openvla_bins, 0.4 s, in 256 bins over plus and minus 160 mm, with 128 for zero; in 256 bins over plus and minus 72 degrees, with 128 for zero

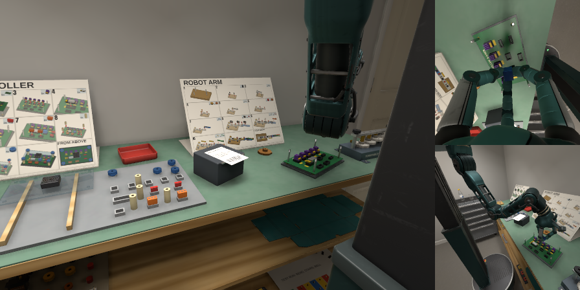R 364 -49 816, -3 93 36, -16 35 -92, 14, tips 0 -15 151, 15 9 152, -12 7 151. Base. Camera 365, 3 -93 -36

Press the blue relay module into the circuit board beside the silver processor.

126 169 144 129 114 122 1 128 129 127 127 128 127 128 128 128 128 128 128
